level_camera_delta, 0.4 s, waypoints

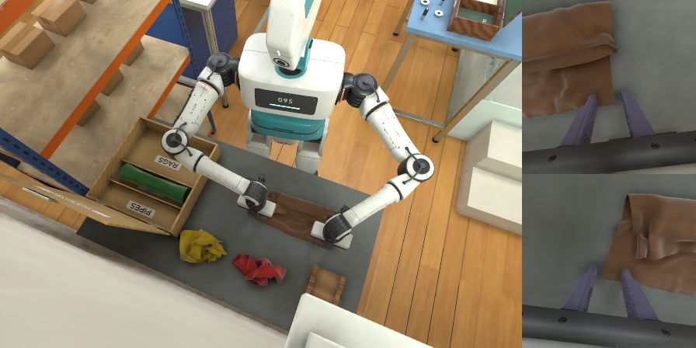R -35 1169 338, 0 100 0, 93 0 -38, 42. L 213 1169 229, 0 100 0, 92 0 -38, 42. Base. Camera 1983, -2 91 41, 100 2 0

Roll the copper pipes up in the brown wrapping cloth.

R503502499500500500490 L498503501501500500490 B500500500
